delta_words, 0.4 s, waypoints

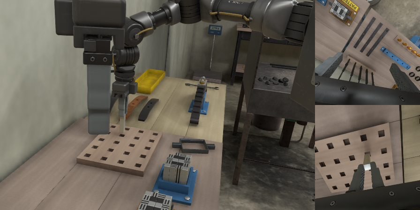R -91 421 983, 0 100 0, 23 0 97, 16. L -59 130 334, 0 100 0, 16 0 -99, 110. Base. Camera 537, 3 36 93, 100 -8 0

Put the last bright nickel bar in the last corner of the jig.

R right 91 up 48 near 120 tipaway 0 close 4 L right 0 B500500500
